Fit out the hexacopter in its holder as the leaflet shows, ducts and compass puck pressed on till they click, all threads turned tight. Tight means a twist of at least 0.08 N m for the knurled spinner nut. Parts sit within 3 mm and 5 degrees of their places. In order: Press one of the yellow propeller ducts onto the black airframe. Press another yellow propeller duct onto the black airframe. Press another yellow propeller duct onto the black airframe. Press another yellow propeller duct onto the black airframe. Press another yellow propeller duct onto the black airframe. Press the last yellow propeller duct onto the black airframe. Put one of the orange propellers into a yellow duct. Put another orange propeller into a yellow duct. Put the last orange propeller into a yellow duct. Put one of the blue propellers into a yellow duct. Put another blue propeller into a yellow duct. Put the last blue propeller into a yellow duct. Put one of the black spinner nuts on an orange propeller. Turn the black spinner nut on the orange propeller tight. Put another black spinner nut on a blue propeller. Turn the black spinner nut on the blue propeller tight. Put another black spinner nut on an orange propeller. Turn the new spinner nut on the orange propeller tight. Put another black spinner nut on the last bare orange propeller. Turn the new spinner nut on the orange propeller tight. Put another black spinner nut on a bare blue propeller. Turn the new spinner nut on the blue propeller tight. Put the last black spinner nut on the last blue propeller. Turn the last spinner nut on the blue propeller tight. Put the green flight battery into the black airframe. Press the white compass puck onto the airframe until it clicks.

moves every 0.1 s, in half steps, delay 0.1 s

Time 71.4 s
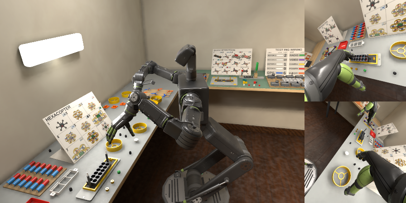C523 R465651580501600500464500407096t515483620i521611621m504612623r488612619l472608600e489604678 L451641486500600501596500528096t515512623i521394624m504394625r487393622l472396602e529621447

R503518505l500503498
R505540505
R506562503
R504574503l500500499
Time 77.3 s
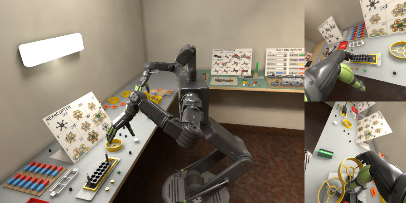C523 R473650655500600500431500427093t515492624i521601626m504599626r488595621l472596607e548621713 L451640487500600501596500528096t515512623i521394624m504394625r487393622l472396602e530621447

R511498604502514500500
R511500604502512500500
R511500606502512498500
R509500603500514498500e527514497 Le500498500
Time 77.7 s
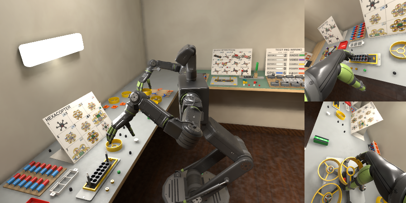C523 R475651678499600501424500434093t515492624i521601626m504599626r488595621l472596607e561624713 L451640487500600501596500528096t515512623i521394624m504394625r487393622l472396602e530621447

R509508601500514500500e523516496
R510518600502514500500
R509540583502512500500
R506558564502510500500
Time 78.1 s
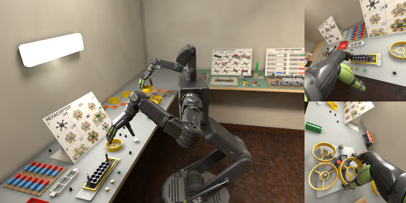C523 R478653701500600501418501443093t515492624i521601626m504599626r488595621l472596607e566627712 L451640487500600501596500528096t515512623i521394624m504394625r487393622l472396602e530621447

R503558537500508500500
R502548513
R500526500
hold
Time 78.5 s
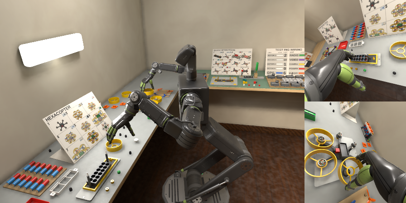C523 R479665710500600501415500447093t515492624i521601626m504599626r488595621l472596607e570627711 L451640487500600501596500528096t515512623i521394624m504394625r487393622l472396602e530621447

hold
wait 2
Rt501527503i498485503m501487500
R496498497
hold
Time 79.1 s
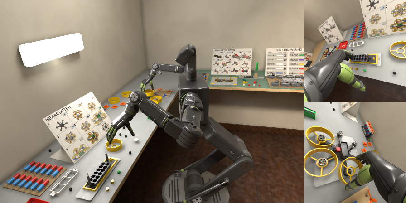C523 R479666710500600501415500447093t515492624i521602626m504599626r488595621l472596607e570627711 L451640487500600501596500528096t515512623i521394624m504394625r487393622l472396602e530621447

hold
hold
R496510499501500494500
R492520500502500490500
R494520501
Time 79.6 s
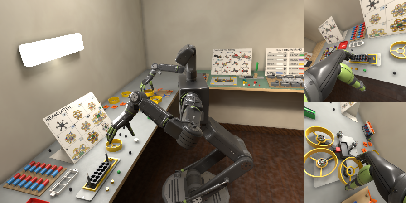C523 R478667710502600502415502447093t516492624i520602626m504599626r488595621l472596607e569627712 L451640487500600501596500528096t515512623i521394624m504394625r487393622l472396602e530621447

R496516499
R500514500t499527503m502487500
R500514498
R500508498
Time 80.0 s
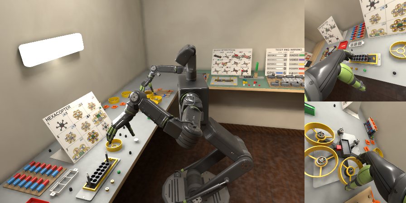C523 R478671710504600502415505447093t515492624i520602626m504599626r488595621l472596607e567627712 L451640487500600501596500528096t515512623i521394624m504394625r487393622l472396602e530621447

hold
hold
R500504500
R500512500
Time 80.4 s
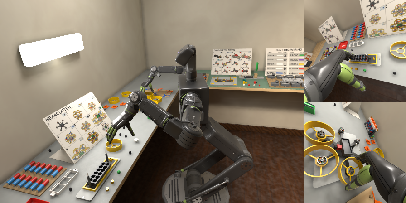C523 R478673710504600502415505447093t515492624i521602626m504599626r488595621l472596607e568627712 L451640487500600501596500528096t515512623i521394624m504394625r487393622l472396602e530621447

R500514500
R500514500
R498512498
R500518498
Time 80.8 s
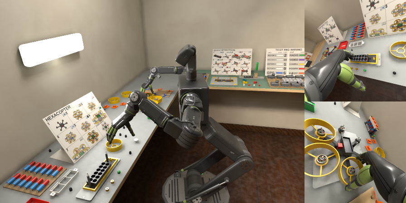C523 R478675710503600502415504448093t515492624i521601626m504598626r488595621l472596607e568626712 L452640487500600501596500528096t515512623i521394624m504394625r487393622l472396602e530621447

R500524500
R500528500
R502534500t502531504i500485503m500491500
R502538500
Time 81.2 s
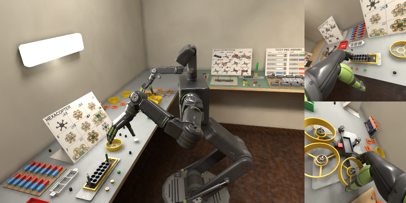C523 R477676710502600502415503448094t514490624i520600626m504597625r488595621l472596607e568626712 L452640486500600501596500528096t515512623i521394624m504394625r487393622l472396602e530621447

R502538500499500496500
hold
hold
R504518503
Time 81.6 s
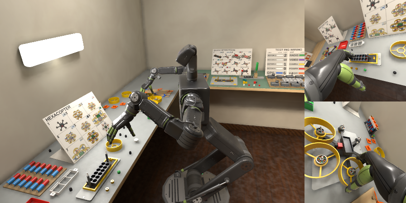C523 R477676710502600502414503448095t513488623i521599626m504596625r488595621l472596607e568626712 L452640486500600501596500528096t515512623i521394624m504394625r487393622l472396602e529621447

R504504503t502525504i500490502m500494500
R502504500t500507502i500496501m500497500
R502504500t499497499i499500500m500501500r500501500l500501500
Rt499495498i500502499m500502500r500504500l500503499
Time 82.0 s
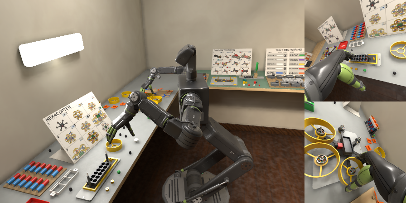C523 R477676710504600502415504448096t514489623i521601626m504598625r488595621l472596607e568626712 L451640487500600501596500528096t515512623i521394624m504394625r487393622l472396602e529621447

Rt499494497i500504498m500504500r500506500l500505498
Rt501494496i500505497m500512498r500513499l500511493
Rt501498498i500507496m500510498
Rt501502501i500508495l499508495
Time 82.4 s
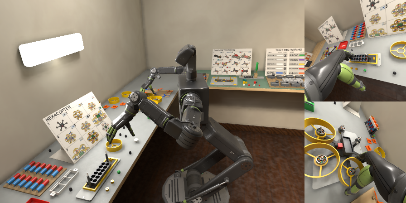C523 R477676710504600502415504448096t514482620i521604625m504607624r488606621l472602603e568626712 L451640487500600501596500528096t515512623i521394624m504394625r487393622l472396602e530621447

Rt501503502i500508495l499504497
Ri500503497l499504497
R498498498i500500501
Ri500498502l499504497
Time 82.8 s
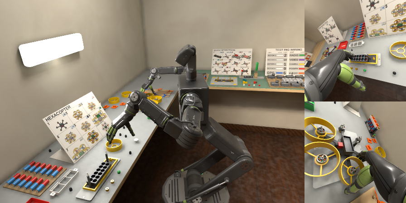C523 R478677710504600502415504448096t515485621i521611620m504610623r488610620l472605602e568626712 L451640487500600501596500528096t515512623i521394624m504394625r487393622l472396602e530621447

hold
R500494500
R500474500
R498450502500502500500t500498499i500502499m500502499r500502499l500504497
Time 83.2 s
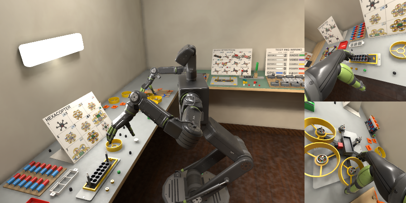C523 R478676710504600502415505448096t515485621i521609622m504610623r488610620l472606601e568626712 L451640487500600501596500528096t515512623i521394624m504394625r487393622l472396602e530621447

R489436506500512500500
R479436514500524500500i500501499r500502499
R463446524502534502500l499504497
R451462532502538502500
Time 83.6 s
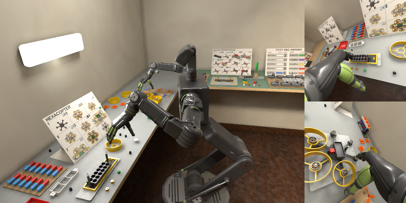C523 R474663713504600501409504459096t515483621i521611621m504612622r488612619l473607601e566626712 L451640487500600501596500528096t515512623i521394624m504394625r487393622l472396602e530621447

R444478538500538500500
R442486540500538500500
R442492540502536502500
R442496540502536502500
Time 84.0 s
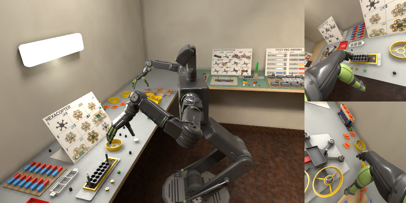C523 R462658721504600500401504487096t515483621i521611621m504612622r488612619l473607600e557624713 L451640487500600501596500528096t515512623i521394624m504394625r487393622l472396602e530621447

R442498540502538502500
R440498540502538502500e450486495
R442498540502538502500e444484494
R440498540502538502500e443482491
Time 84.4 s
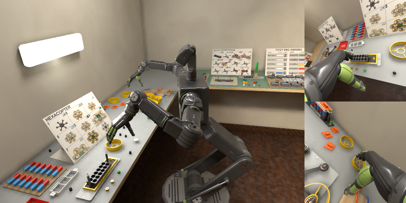C523 R449658730502600499401502516096t515483621i521611621m504612622r488612619l472607600e546621713 L451640487500600501596500528096t515512623i521394624m504394625r487393622l472396602e530620447

R442500540502538502500
R442498540502538502500
R444506540502538500500
R444514538502538502500
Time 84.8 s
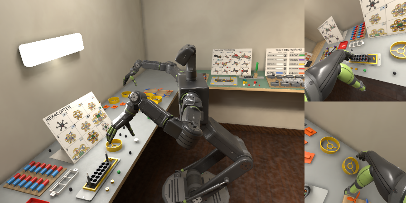C523 R434659740501600499412502547096t515483621i521611621m504612622r488612619l472607600e528617709 L451640487500600501596500528096t515512623i521394624m504394625r487393622l472396602e530620447

R451528536504536503500
R460540529504534501500
R476546518502524500500
R491544506500512502500
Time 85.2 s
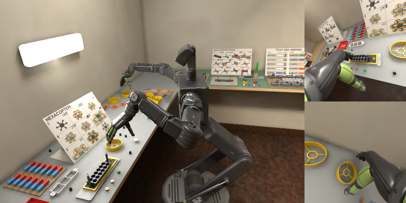C523 R425667746501600500426501567096t515483621i521611621m504612622r488612619l472607600e515619704 L451641487500600501596500528096t515512623i521394624m504394625r487393622l472396602e530620447

R500526502
R502506500502502500500
hold
hold
